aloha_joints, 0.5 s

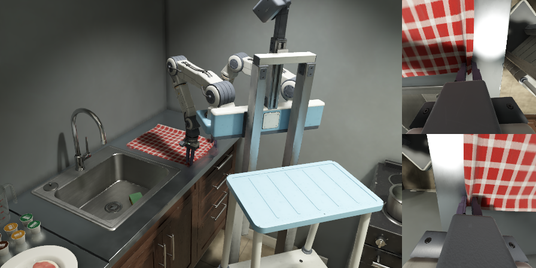R joints -33 73 90 3 13 -104, 663 66 924, 5 5 -100, 72 69 6, 12. L joints 22 75 140 3 -39 -71, 469 269 924, 6 5 -100, -72 -69 -8, 13. Torso joints 975. Camera -1027 664 1886, 85 -26 -45, -28 -96 3
[0.385, 1.307, 2.440, 0.044, -0.677, -1.231, 0.16, -0.574, 1.280, 1.569, 0.058, 0.230, -1.815, 0.15, 0.975]

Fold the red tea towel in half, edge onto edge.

[0.406, 1.293, 2.411, 0.041, -0.633, -1.250, 0.09, -0.577, 1.297, 1.521, 0.049, 0.260, -1.802, 0.09, 0.974]
